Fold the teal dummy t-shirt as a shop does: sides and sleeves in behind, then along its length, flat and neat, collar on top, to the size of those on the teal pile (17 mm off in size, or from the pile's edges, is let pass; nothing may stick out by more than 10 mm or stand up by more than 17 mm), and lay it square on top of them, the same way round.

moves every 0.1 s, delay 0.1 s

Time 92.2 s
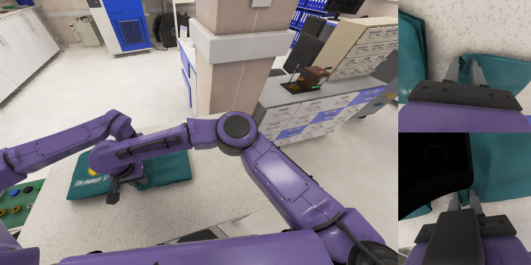C550 R446634294507600502597492523017e524564300 L438633324507600502597493523017e376572262 E495550

R504500501 L504501502500500500497e503504505
hold
hold
L501500500
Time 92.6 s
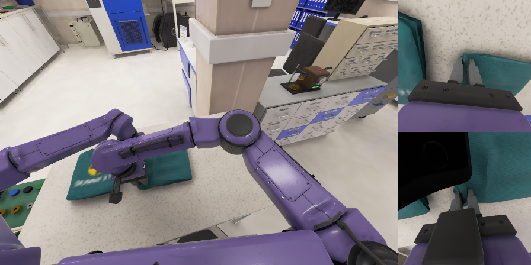C550 R447633294506600502597493524015e525564301 L439634324507600502597493523015e377573263 E495550

hold
hold
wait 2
R501500500500500500493 L501500500500500500493
R501500501500500500493 L501500500500500500493
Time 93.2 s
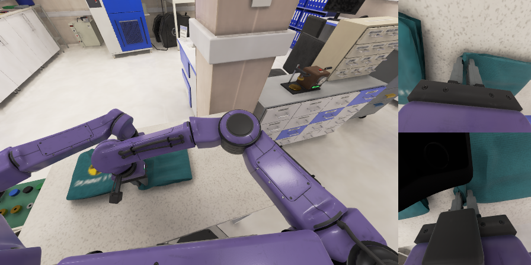C550 R447633294507600502597493524015e525564301 L440633324507600502597493523012e377573263 E495550

R502500501 L502500500500500500495
R502500501501501500500
L502500500
R502501500 L502500500
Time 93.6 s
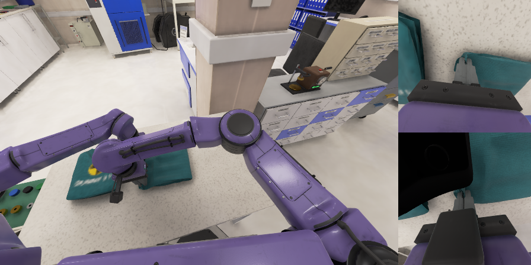C550 R447633294507600502597493523006e526563301 L440633324507600502597493523003e377573264 E495550

hold
hold
R501500501
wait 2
R500497500 L500497501500500501500
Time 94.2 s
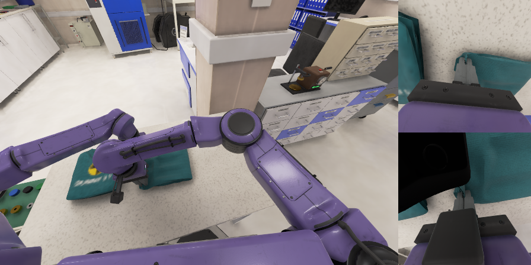C550 R448633294507600502597493523006e526563301 L440633324507600502597493523003e377573264 E495550

R500493500499500501500 L501494501
R501489500e505498502 L501489501500500502500
R502486501499500502495 L502486500
R504486501499500502500 L503486501500500502500
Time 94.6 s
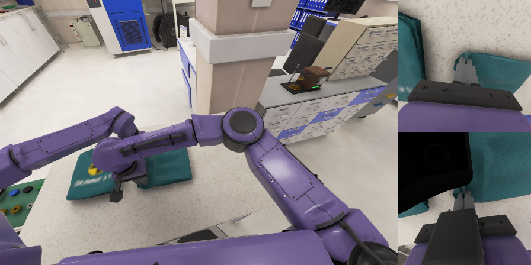C550 R448630294506600502597494523004e527562302 L441630324505600502597494523003e378572265 E495550

R505488501499500502500 L505488502499500502500
R507493501499499502500 L507493502499500502500
R510497502499500502500 L509497503499500503500
R513501503499500503500 L511501504
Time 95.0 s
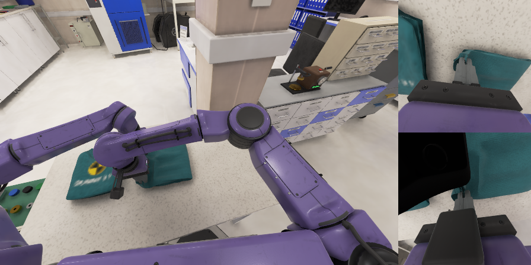C550 R450627295503600501597497523004e531560303 L443627325503600501597497523003e380570267 E495550

R515502504e519502509 L513503504499500503500
R512505503499500502500e515506508 L510505503
R507506501 L507507502500500502500
R503508500 L502508501
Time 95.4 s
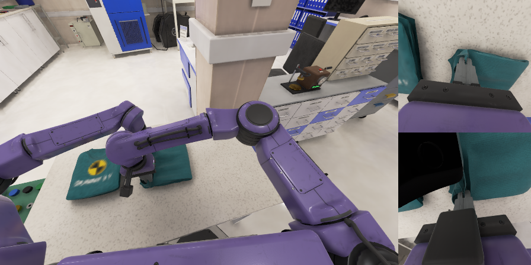C550 R454629296500600499597500523004e536561306 L446629326500600500597500523003e382570271 E495550

R500508500 L500507500
L500505500
R500503500
hold
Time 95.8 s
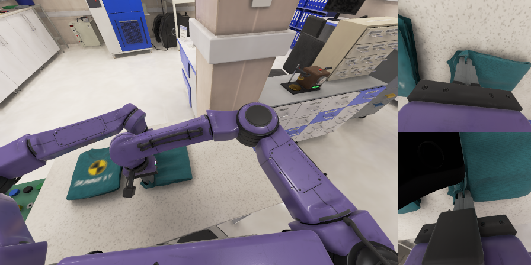C550 R454630296501600500597500523004e536562306 L446631326500600500597500523003e383570272 E495550

hold
R500501500500500501522 L500500499500500500523
L499500499
R499500500
R498498499 L498498499499500499500
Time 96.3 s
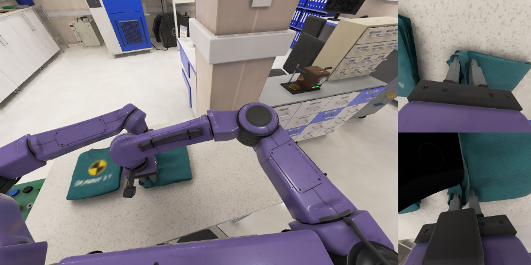C550 R454631296500600499597500523026e537562306 L446631326500600500597500523026e382570272 E495550

R497496499501500500500 L497496499
R497492499 L496492499
R497488499 L496488499
R496485498 L496485499
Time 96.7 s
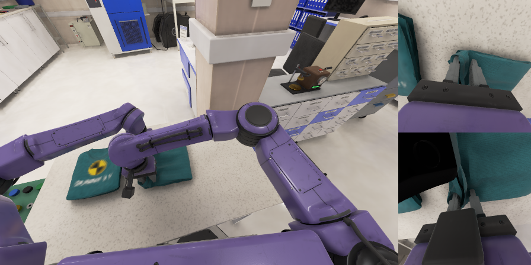C550 R453629296500600500597500523026e536561306 L445629326501600499597500523026e382570271 E495550

R495485498 L496485498
R494488498e496496497 L495487498
R495490499e496499498 L495490498
L496494499
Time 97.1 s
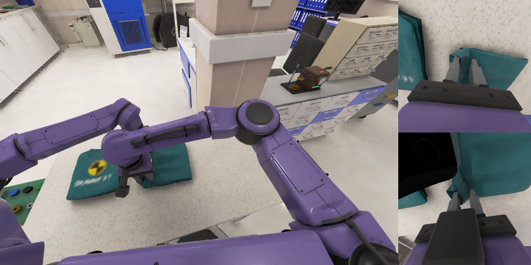C550 R451624295500600500597500523026e534559305 L444624325500600500597500523026e381568269 E495550

hold
hold
hold
hold
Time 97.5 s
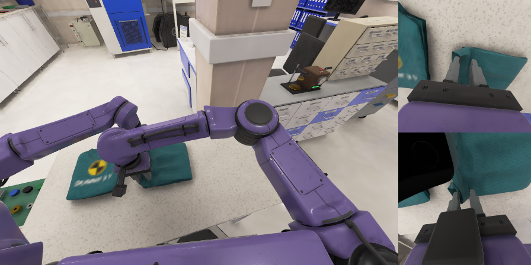C550 R451623295500600500597500523026e534559304 L443623325501600500597500523026e381568269 E495550

hold
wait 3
R498496499500500500514 L498500500500500500514
R497492499 L496500500
R495489498 L493501500
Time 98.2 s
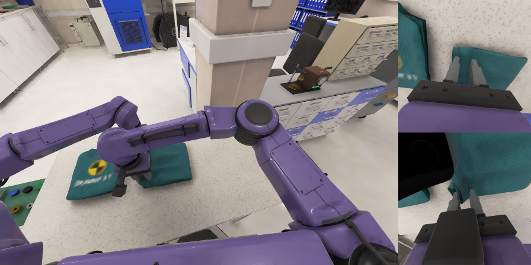C550 R451623295500600500597500523026e534559304 L443623325500600500597500523028e380568269 E495550

R493489497 L491501500
R491492497 L490502500501500501500
R491495496 L490501500
R491499495 L492501500
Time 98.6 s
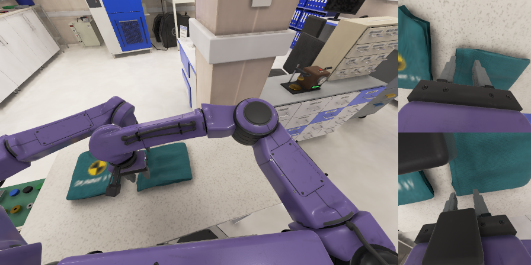C550 R448619294500600500597500523040e531557302 L439624325500600500597500523040e379568266 E495550

R492501495 L493501500
R494501497
hold
hold
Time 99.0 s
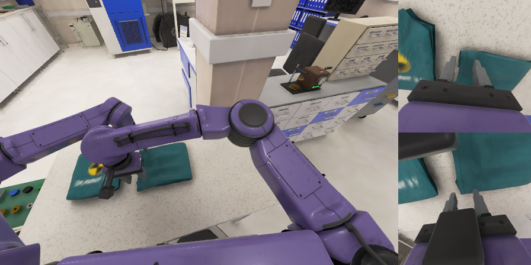C550 R446620293500600500597500523040e529557301 L437624325500600500597500523040e378568265 E495550

hold
R500503499500500499505 L500502500500500499500
R499508499e496507500 L499505499
R498513499500499498500 L498508498500500497500
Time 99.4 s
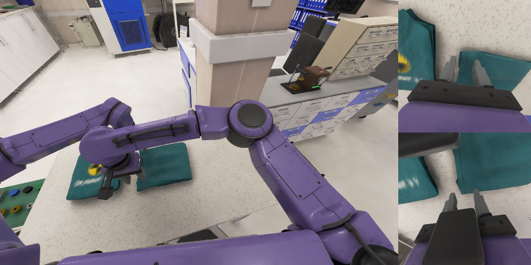C550 R445620292501600500597499523045e528557301 L437625325500600500597500523040e378568265 E495550

R497517499500499498497 L498510498501500497500
R498518499500500498500 L499512499501500497500
R498519499500500497500 L500513499501500497500
R499519500501500497500 L501513499
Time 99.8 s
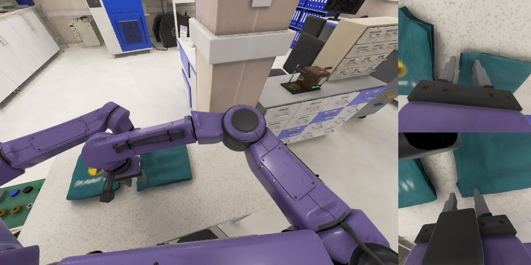C550 R445626292503600500597497523042e526560300 L437629325504600501597496523040e377570263 E495550

R500519500501500497500e494511498 L501513500500500497500
R500517500501500498500 L500511500
R500513500 L500509500501500498500
R500508500
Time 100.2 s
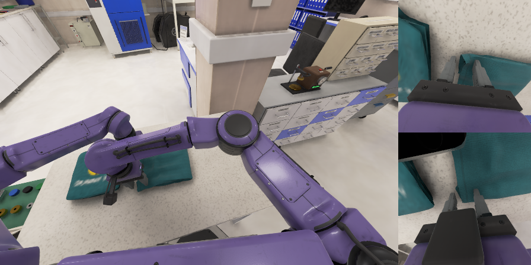C550 R444632292506600501597494524042e523564299 L437632325507600501597493523040e376572262 E495550

hold
hold
hold
R502500500500500499486 L502500501500500500487
R503500501 L503501501
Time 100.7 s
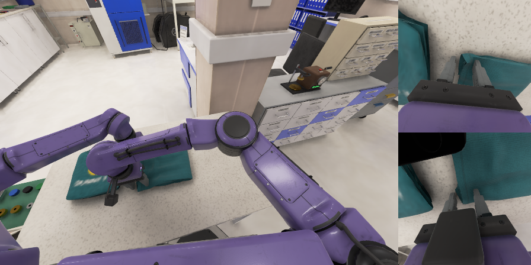C550 R444633292506600501597493524042e523564300 L437633324507600502597493523040e376572262 E495550

R505500501501501500500 L504501502
R505500501501501500500 L504501501499500501500
L503500501
R502500501
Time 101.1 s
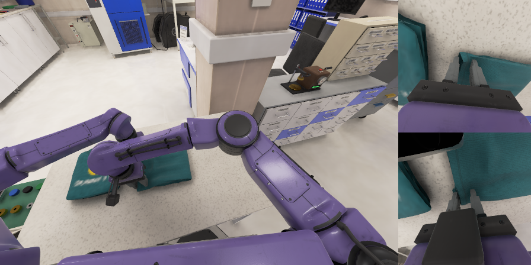C550 R446633293507600502597493523028e524563300 L438633325507600502597493523027e377572263 E495550

hold
hold
hold
R502501501500500500490 L502500501501500500488
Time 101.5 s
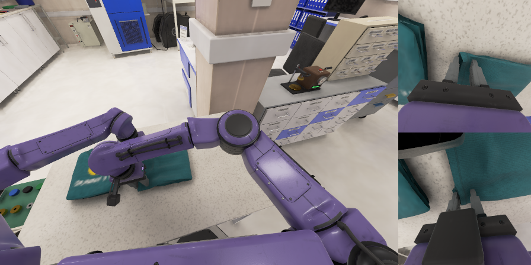C550 R446633293507600502597493523028e524563300 L438633325506600501597494523027e377572264 E495550

R503501501500500500490 L504500501
R504501501500499500497 L505500501501500499497
R504500502 L505500501500500499492
R503500501
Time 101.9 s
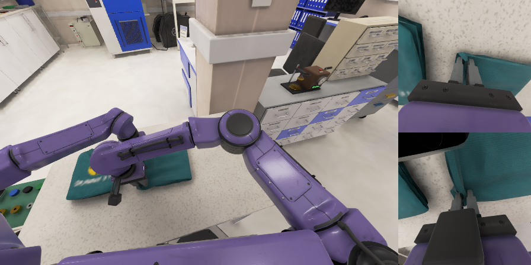C550 R447633293507600502597493523015e525563301 L439633325507600502597493523006e377572264 E495550

L502500500500500500509
hold
hold
L500500500
